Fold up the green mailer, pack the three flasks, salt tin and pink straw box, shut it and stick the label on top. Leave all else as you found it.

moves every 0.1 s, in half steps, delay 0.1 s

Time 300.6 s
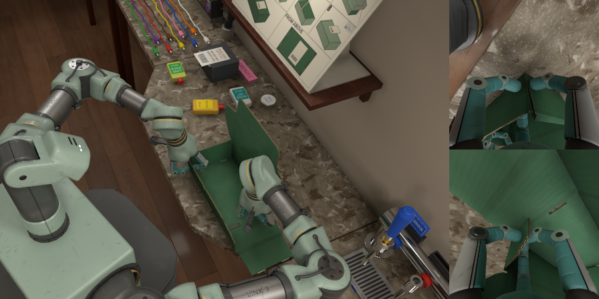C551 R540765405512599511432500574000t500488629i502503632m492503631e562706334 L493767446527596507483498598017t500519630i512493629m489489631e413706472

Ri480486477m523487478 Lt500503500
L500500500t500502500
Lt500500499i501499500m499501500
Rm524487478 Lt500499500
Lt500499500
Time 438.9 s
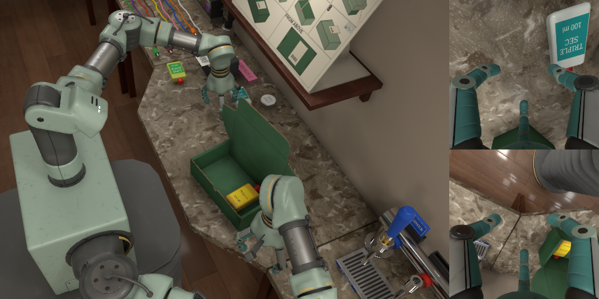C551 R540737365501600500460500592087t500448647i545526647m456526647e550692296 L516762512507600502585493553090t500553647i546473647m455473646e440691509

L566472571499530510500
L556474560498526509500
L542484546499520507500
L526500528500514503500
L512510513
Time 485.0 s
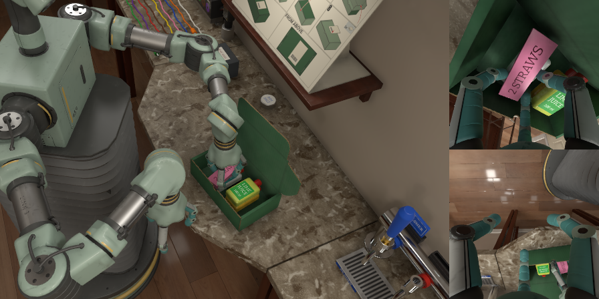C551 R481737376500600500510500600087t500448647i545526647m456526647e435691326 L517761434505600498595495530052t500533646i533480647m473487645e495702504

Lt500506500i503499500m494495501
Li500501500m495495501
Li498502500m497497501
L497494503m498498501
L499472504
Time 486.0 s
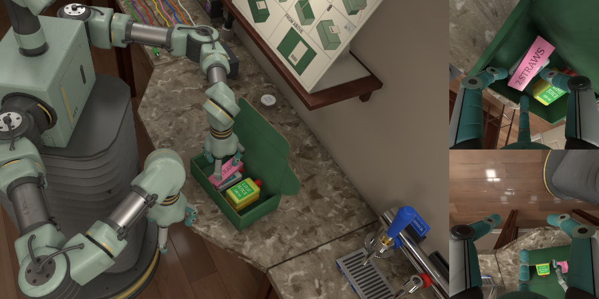C551 R481737376500600500510500600087t500448647i545526647m456526647e435691326 L513751438507600499593494536063t500539646i534480647m466481647e496697506

L413472600503460497500
L420490613501458498500
L438512623501460498500
L453528630500462500500
L472538633500464500500
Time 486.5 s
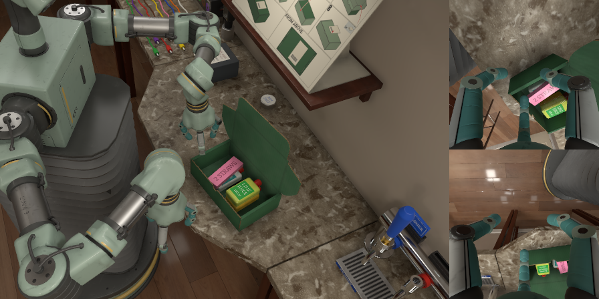C551 R481737376500600500510500600087t500448647i545526647m456526647e435691326 L498747459509600503580491559063t500539646i534480647m466481647e496697524

L487546633497466500500
L505548630497468500500
L522550629496468502500
L543548623496466502500
L561544617495466503500
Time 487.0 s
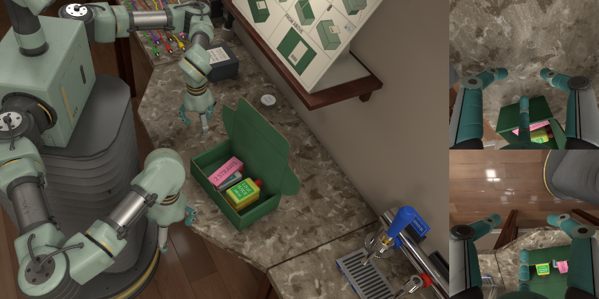C551 R481737377500600500510500600087t500448647i545526647m456526647e435692326 L498757484508600503564493577063t500539646i534480647m466481647e489705550

L577538610496466505500
L590532602496468505500
L602524594497468503500
L610514587497468503500
L615502578497468503500
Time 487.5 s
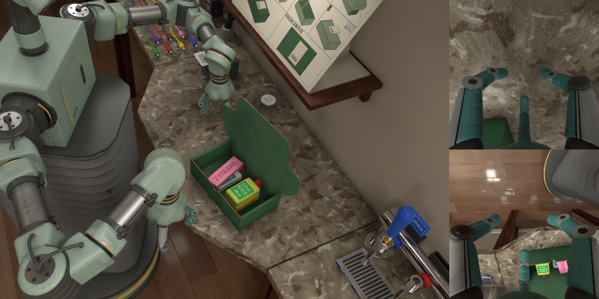C551 R481737377500600500510500600087t500448647i545526647m456526647e434692326 L515764505504600501545497589063t500539646i534480647m466481647e480709566

L617492572497468503500
L616482561499472502500
L611476552500474503500
L600474543500476503500
L588476538500478503500
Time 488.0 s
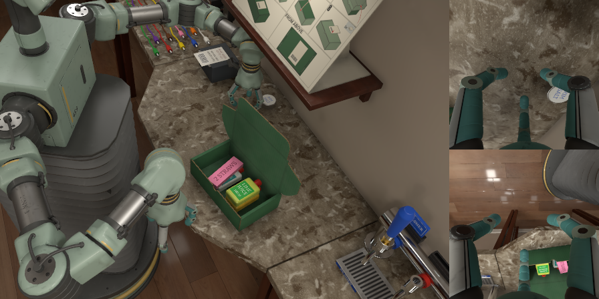C551 R481737377500600500510500600087t500448647i545526647m456526647e434692326 L539763518501600500526499597063t500539646i534480647m466481647e482706563

L575480532500482500500
L565482529500486500500
L552490525
L540498521501494498500
L524502515
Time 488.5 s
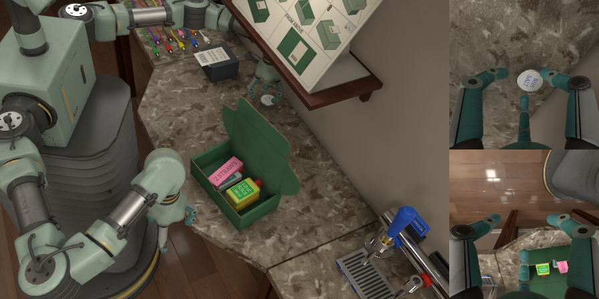C551 R481737377500600500510500600087t500448647i545526647m456526647e434692326 L553760524499600500515500599063t500539646i534480647m466481647e488702553

hold
hold
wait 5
L496498499
hold
hold
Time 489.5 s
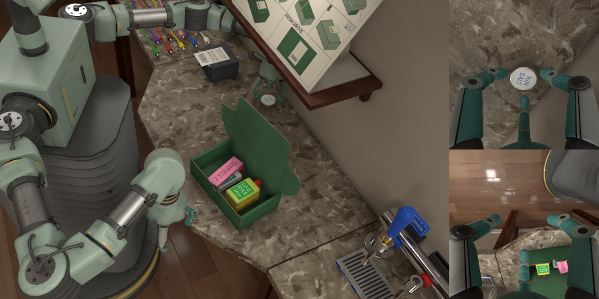C551 R481737377500600500510500600087t500448647i545526647m456526647e434692326 L556760525500600501515499599063t500539646i534480647m466481647e489702550

hold
Lt500504500i503499500m497498500
Lt500507500i506497500m494496500
hold
hold
hold
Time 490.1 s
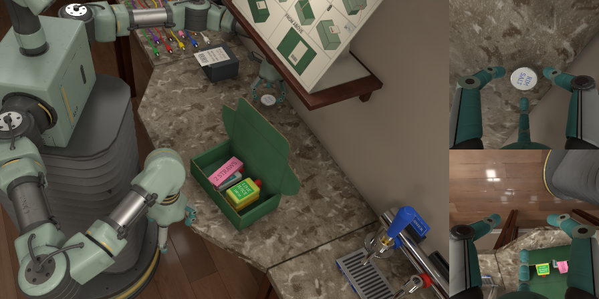C551 R481737377500600500510500600087t500448647i545526647m456526647e434692326 L556760525500600501515499599074t500545646i539478647m461478647e489702550

hold
L497498500
L500514500
L504530498
L504540498
L503538497
L500526500
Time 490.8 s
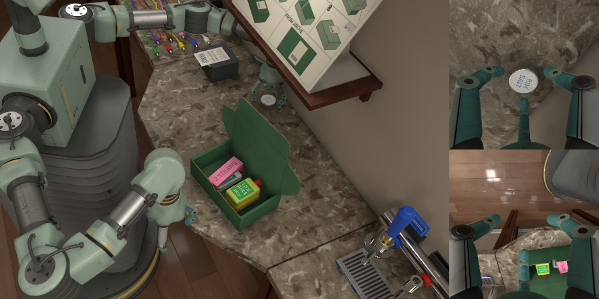C551 R481737377500600500510500600087t500448647i545526647m456526647e434692326 L556764525500600501514499599076t500546646i540477647m460477647e490704549

hold
hold
hold
hold
Lt500493500i493504500m507504500
Lt500488500i489506500m510506500
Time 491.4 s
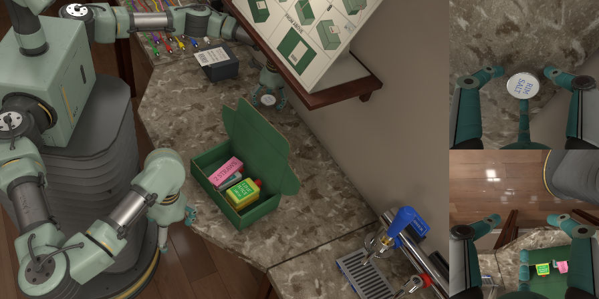C551 R481737377500600500510500600087t500448647i545526647m456526647e434692326 L557768524500600501515499599076t500546646i540477647m460477647e490706548

Lt500488500i489506500m510506500
Lt500499500i498501500m502501500
Lt500496499i494503498m506503498
Lt500493498i490505497m510505497
Lt500491497i488507496m512507496
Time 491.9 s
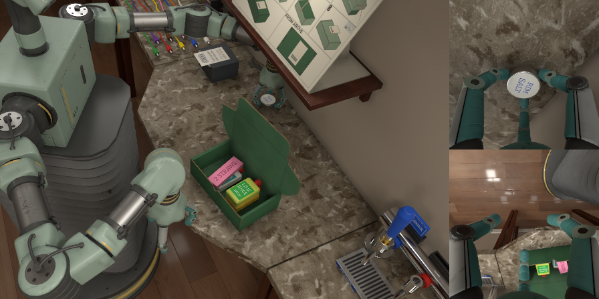C551 R481737377500600500510500600087t500448647i545526647m456526647e434692326 L557768524500600501515499599055t500535646i530483646m469482646e490706548

Lt500492498m511506497
hold
hold
L484484494
L471474488
L447474476
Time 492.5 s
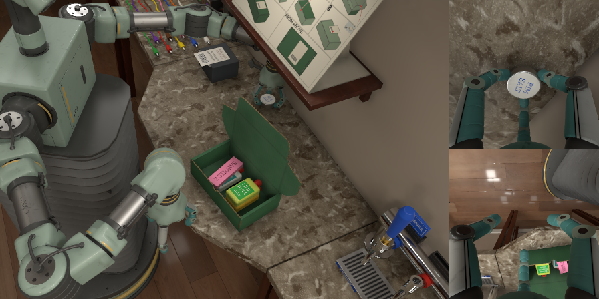C551 R481737377500600500510500600087t500448647i545526647m456526647e434692326 L556768524500600501514499599053t500534646i530483646m470483646e490706549

L422480468501502498500e472514552
L399490459503502497500e465522560
L381492452501502496500
L370494446503502497500
L367492440503504497500
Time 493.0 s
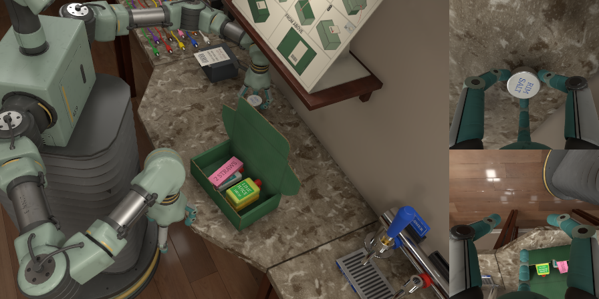C551 R481737377500600500510500600087t500448647i545526647m456526647e434691326 L541764518502600502515498599053t500534646i530483646m470483646e484707560

L368488436504504495500
L369484432504504495500
L373480430
L376474427504502498500
L385468419504502498500
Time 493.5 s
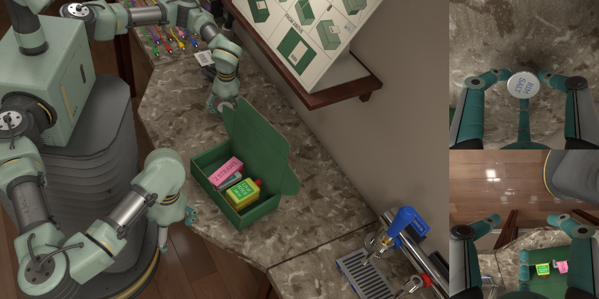C551 R481737377500600500510500600087t500448647i545526647m456526647e434691326 L516762505506600504517495598053t500534646i530483646m470483646e480710565

L396460410505504497500e543474434
L417450396e553462409
L441442387504502501500e559448387
L470436381e555444379
L495436378e547442370
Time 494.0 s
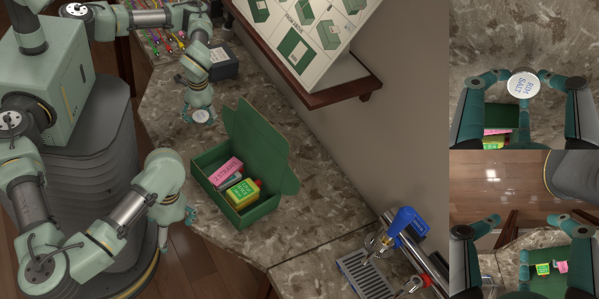C551 R481737377500600500510500600087t500448647i545526647m456526647e435691326 L497754486508599507519491598053t500534646i530483646m470483646e488705552

L521444376499500504500
L538456378496502505500
L551472381495502506500
L557484389493502505500
L560494401492500504500
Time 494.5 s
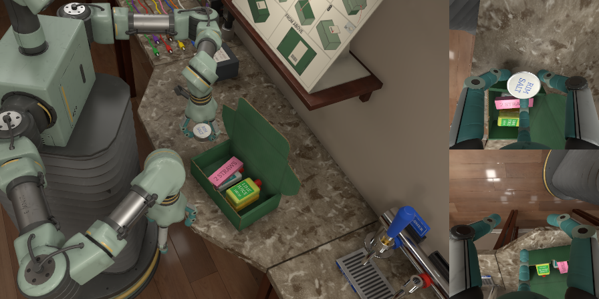C551 R481737376500600500510500600087t500448647i545526647m456526647e434691326 L500745461505600507520492598053t500534646i530483646m470483646e496696527

L558502413492500504500
L553506427492500504500
L547508438492500504500
L540508450493500502500
L531506460
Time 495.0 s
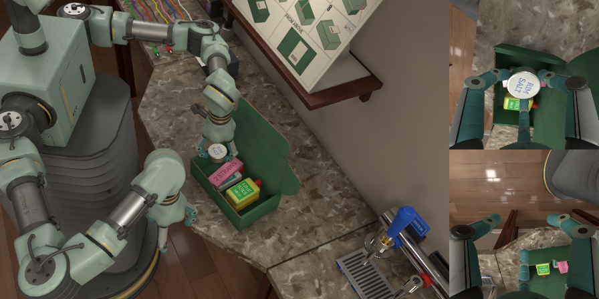C551 R481737376500600500510500600087t500448647i545526647m456526647e435691326 L512745443501600503520497598053t500534646i530483646m470483646e496695510

L519504477497500500500
L509500489497500500500
hold
hold
hold
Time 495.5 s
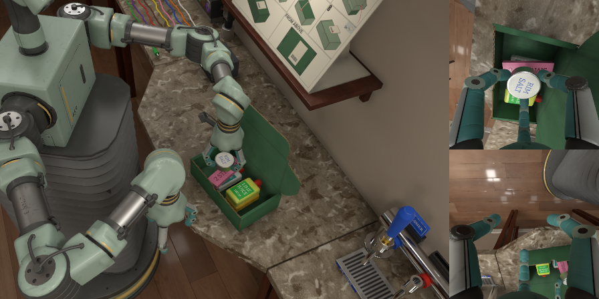C551 R481737376500600500510500600087t500448647i545526647m456526647e435691326 L516746438500600500520500598053t500534646i530483646m470483646e496696505

hold
hold
Li489505497m510505497
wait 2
L500516506
L504534508
L504546508
